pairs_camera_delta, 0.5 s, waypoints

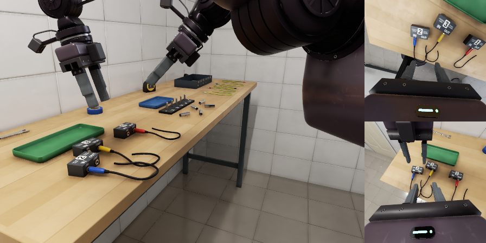R -69 -100 597, -68 71 20, -4 -31 95, 36. L -189 -52 578, 28 92 26, 12 -31 94, 50. Camera 301, 1 -95 -31

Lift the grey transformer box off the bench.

R: position x=+0 y=+0 z=+0 | L: position x=-44 y=+121 z=+17 rotation rx=+0.0 ry=+4.5 rz=+1.8 grip=+36
